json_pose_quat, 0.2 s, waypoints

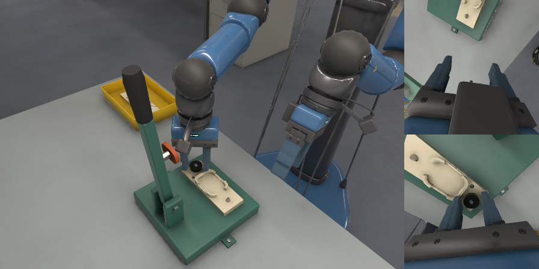R 611 -8 67, 0 0 -100, 68 -73 0, 37. L 538 173 145, 41 -3 -91, -91 -12 -41, 72. Base. Camera 953 349 590, -53 -53 -66, -70 71 1
{"right": {"position": [0.611, -0.008, 0.067], "rotation": [0.002, -0.931, -0.365, 0.000], "gripper": 0.037}, "left": {"position": [0.538, 0.173, 0.145], "rotation": [0.128, -0.729, 0.651, -0.168], "gripper": 0.072}, "base": [0.000, 0.000, 0.000]}

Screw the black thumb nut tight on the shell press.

{"right": {"position": [0.610, -0.009, 0.065], "rotation": [0.002, -0.846, -0.533, 0.001]}, "left": {"gripper": 0.073}, "base": [0.000, 0.000, 0.001]}
